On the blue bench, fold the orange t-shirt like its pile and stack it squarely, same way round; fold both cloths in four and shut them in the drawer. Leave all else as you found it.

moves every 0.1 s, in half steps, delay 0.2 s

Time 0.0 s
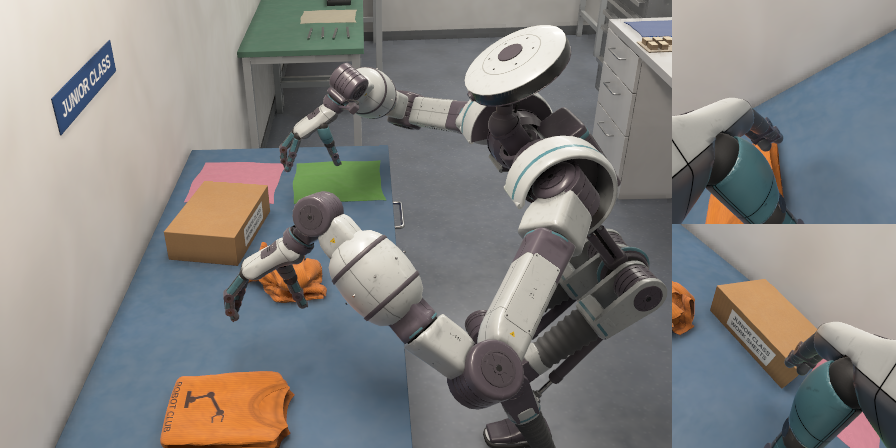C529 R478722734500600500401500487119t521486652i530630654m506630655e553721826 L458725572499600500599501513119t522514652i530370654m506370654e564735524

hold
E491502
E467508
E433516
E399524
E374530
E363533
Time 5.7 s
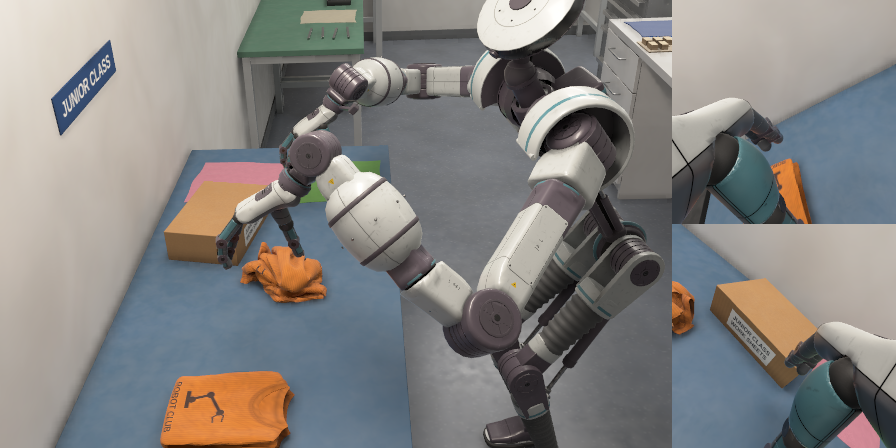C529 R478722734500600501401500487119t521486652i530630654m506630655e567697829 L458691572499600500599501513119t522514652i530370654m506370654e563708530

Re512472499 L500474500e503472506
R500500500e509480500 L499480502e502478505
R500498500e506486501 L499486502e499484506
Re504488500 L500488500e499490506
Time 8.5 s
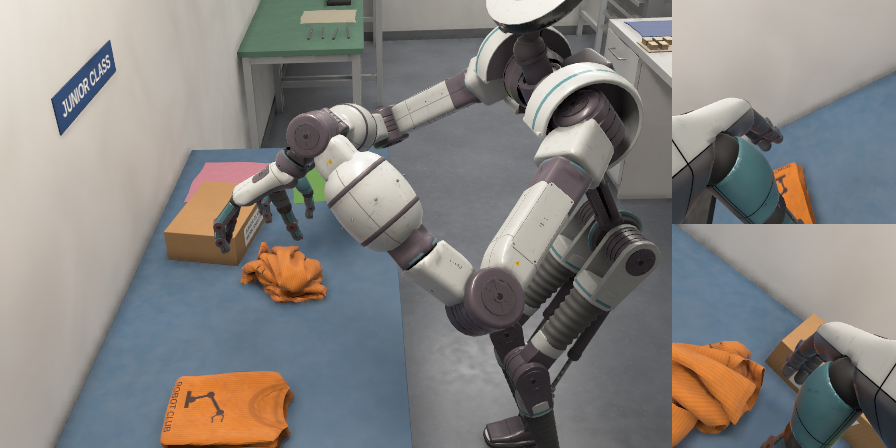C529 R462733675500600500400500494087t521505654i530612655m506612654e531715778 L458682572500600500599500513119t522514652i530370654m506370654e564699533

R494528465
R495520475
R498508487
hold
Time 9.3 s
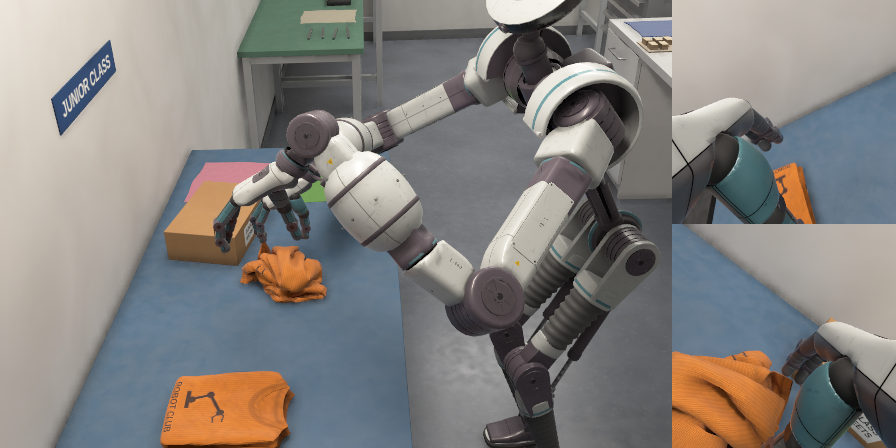C529 R460739666500600500400500495087t521504654i530612654m506612654e528716771 L458682572500600500599500513119t522514652i530370654m506370654e564699533

R500520500
R500532500
R500536500
R500536500
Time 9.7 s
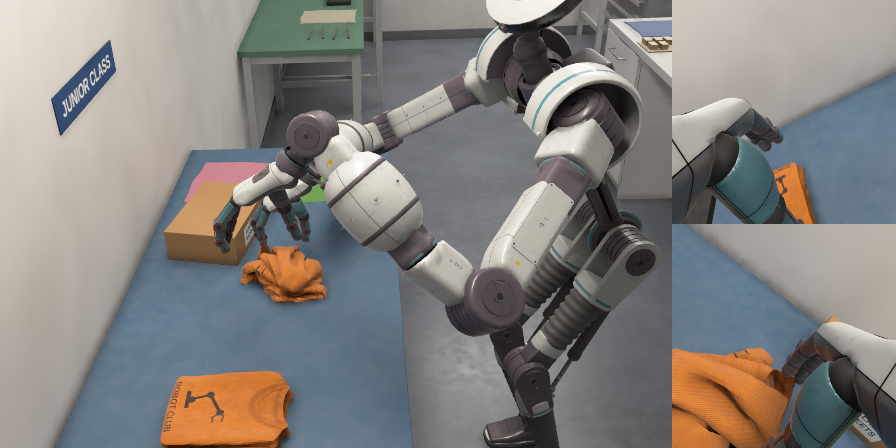C529 R460742666500600500400500495087t521504654i530612654m506612654e529717771 L458682572500600500599500513119t522514652i530370654m506370654e564699533

R500532500
R500526500e513514500
R500518500
R500508500
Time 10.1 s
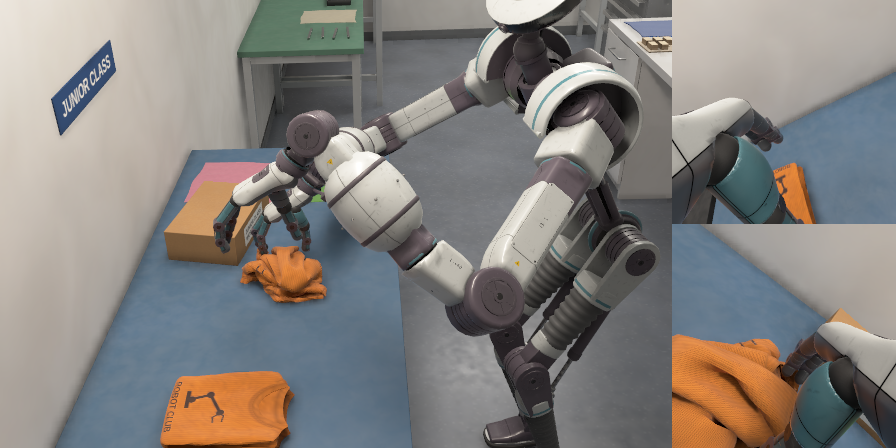C529 R460749666500600500400500495087t521504654i530612654m506612654e531719772 L458682572500600500599500513119t522514652i530370654m506370654e564699533

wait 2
R500500500
Ri500497500m500498500
Rt500503499i500494500m500495500
hold
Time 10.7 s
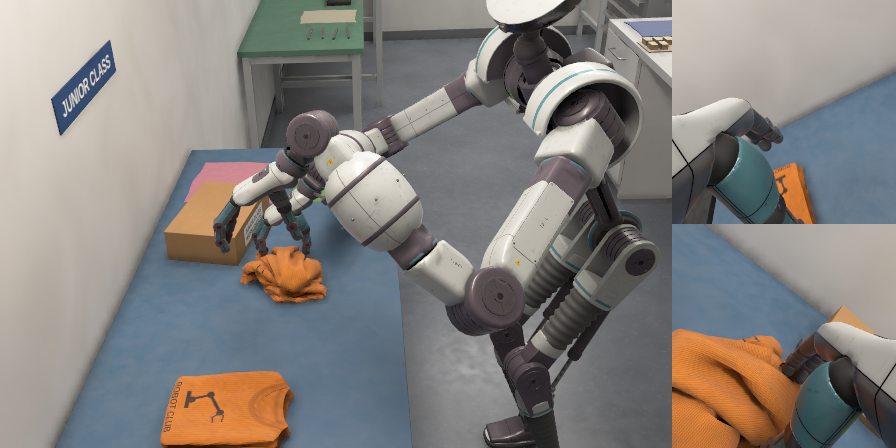C529 R460751666500600500400500495087t521504654i530612654m506612654e532721772 L458682572500600500599500513119t522514652i530370654m506370654e564699533

Rt500503500i500494500m500495500
Rt500505500i500494500m500495500
Rt500505500i500494500m500495500
Ri500495500m500495500
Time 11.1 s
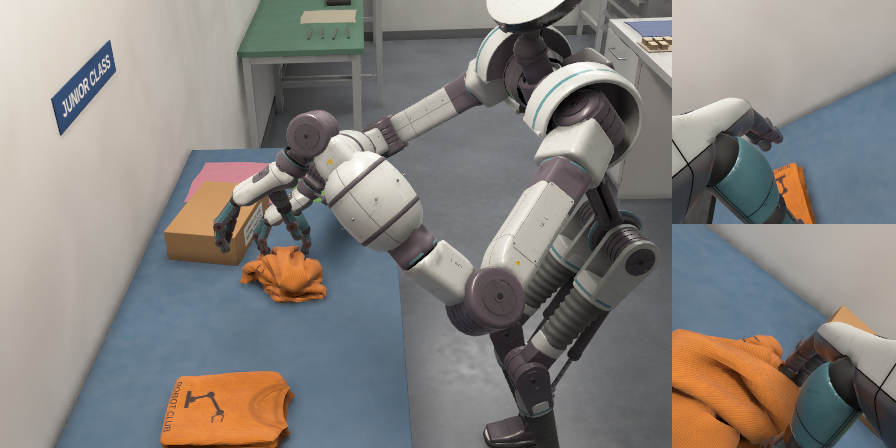C529 R460751666500600500400500495078t522507653i530605654m506606654e532721772 L458682572500600500599500513119t522514652i530370654m506370654e564699533

Rt500505500i500495500m500495500
Rt500505500i500495500m500495500
Rt500505500i500495500m500495500
Rt500504500i500495500m500495500
